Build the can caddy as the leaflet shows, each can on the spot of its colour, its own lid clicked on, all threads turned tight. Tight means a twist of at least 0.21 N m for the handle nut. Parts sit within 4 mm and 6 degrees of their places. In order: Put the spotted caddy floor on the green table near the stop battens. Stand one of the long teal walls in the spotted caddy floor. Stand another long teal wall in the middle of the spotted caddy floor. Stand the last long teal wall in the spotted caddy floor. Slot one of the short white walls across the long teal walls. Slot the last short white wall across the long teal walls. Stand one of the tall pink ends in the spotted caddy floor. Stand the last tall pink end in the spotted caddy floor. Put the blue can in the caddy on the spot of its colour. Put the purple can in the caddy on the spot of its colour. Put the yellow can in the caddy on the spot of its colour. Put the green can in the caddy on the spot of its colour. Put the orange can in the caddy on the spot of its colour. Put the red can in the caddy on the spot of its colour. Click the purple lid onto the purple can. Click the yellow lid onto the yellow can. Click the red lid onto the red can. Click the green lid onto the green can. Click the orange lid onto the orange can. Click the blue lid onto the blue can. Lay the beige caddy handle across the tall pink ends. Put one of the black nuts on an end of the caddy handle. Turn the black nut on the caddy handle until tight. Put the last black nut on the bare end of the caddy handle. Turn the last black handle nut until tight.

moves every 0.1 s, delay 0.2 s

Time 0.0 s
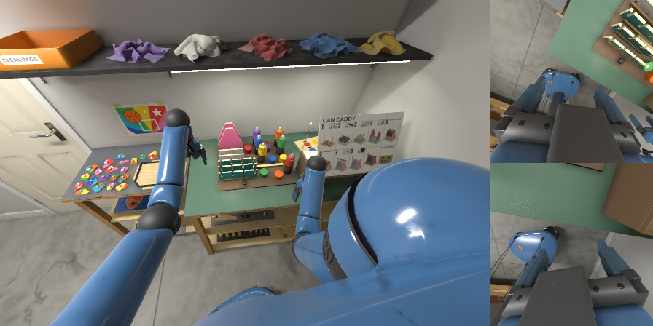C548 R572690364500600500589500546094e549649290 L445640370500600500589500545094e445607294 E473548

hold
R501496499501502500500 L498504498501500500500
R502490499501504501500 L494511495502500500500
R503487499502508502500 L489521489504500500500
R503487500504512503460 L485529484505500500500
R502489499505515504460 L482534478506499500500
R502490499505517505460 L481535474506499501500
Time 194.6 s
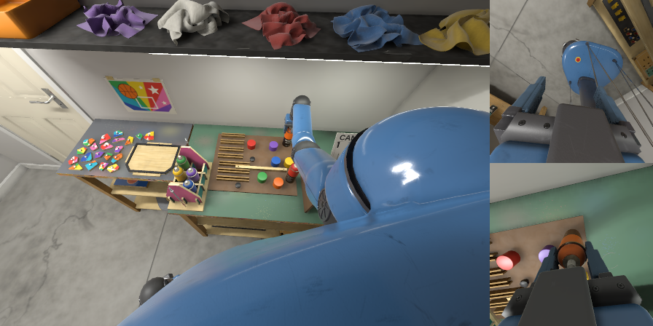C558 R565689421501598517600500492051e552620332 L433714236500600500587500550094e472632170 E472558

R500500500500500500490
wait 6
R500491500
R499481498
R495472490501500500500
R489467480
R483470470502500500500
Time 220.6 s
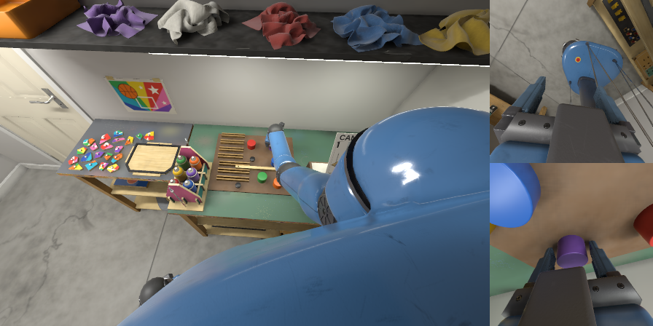C558 R544715413512594532406500533059e539633319 L433714237500600500587500550094e472632170 E472558

hold
hold
R500500500500500500497
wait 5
R500491500
R497482498
R487476493
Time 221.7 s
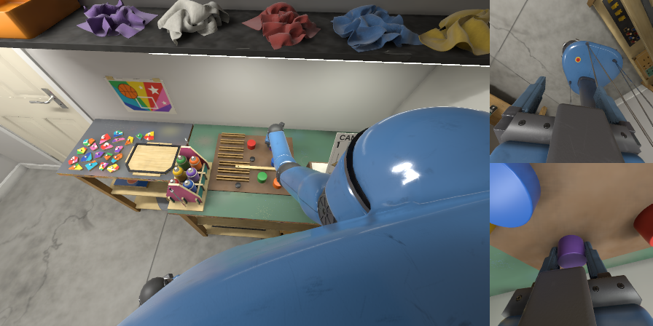C558 R544714413512594532406500533048e539633319 L433714237500600500587500550094e472632170 E472558

R477474486500501500500
R468476481500502500500
R461480478500502500500
R458482476500503500500
R458483476500503500500
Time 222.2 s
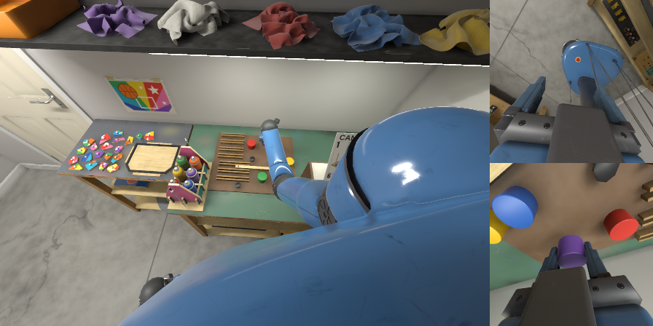C558 R533701407512594532406500535048e536638310 L433714237500600500587500550094e472632170 E472558

R459484477500503500500
R459484476499504500500
R459483476499504501500
R459484476500503500500
R458484476500503500500
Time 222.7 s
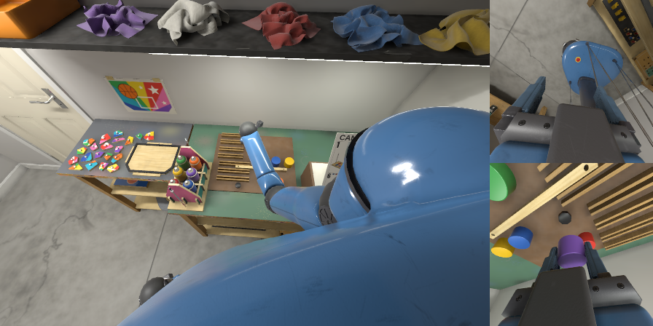C558 R507691392514594531409500542048e528642300 L433714237500600500587500550094e472632170 E472558

R458483477500503500500
R459483477500503500500
R459483477499503500500
R459483476499503501500
R459483476500504501500
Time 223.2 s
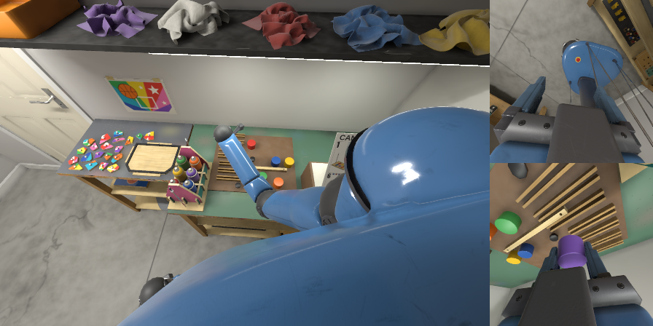C558 R486682380516594531412500547048e521642297 L433714237500600500587500550094e472632170 E472558

R459484477500504500500
R459484476499503500500
R459483476499503500500
R459483477500503500500
R458484476500503500500
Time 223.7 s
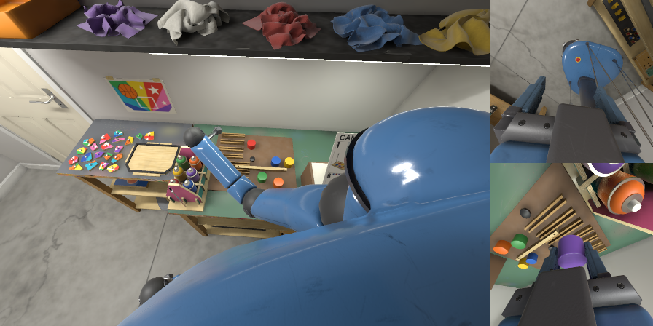C558 R463673367518594529415500552048e510639297 L433714237500600500587500550094e472632170 E472558

R459485476
R463491478500501500500
R468500482500501501500
R480508488
R491511495
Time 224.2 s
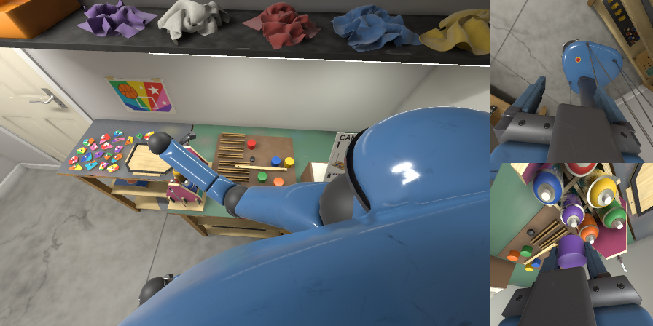C558 R439667354519594529417500556048e493631296 L434714237500600500587500550094e472632170 E472558

R497508499
hold
R500500500500500500500
hold
R500500499
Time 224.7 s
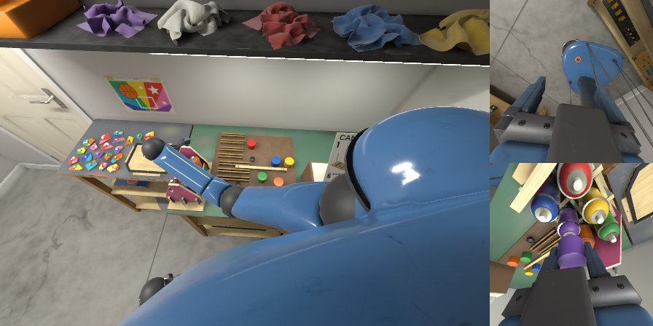C558 R436670352519594529417500556048e492630295 L433714236500600500587500550094e472632170 E472558

R501505499
R501511500
R501514500
R501515500
R500514500
R500512500
